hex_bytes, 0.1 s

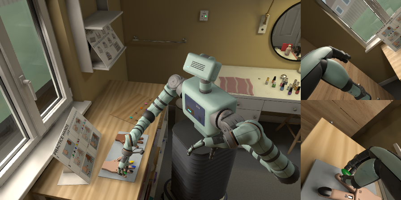R -184 1101 824, -1 100 -2, -56 -2 -83, 11, tips 13 27 104, 18 49 105, 3 50 105. L 175 681 586, -42 91 -2, 91 42 4, 81, tips 13 10 103, 18 -89 104, 3 -90 105. Base. Camera 1930, -2 58 82, 100 3 0

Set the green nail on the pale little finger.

803801831801800812FFF800800800800800800800800800800800800800800800000800800800800800800800800800800800800
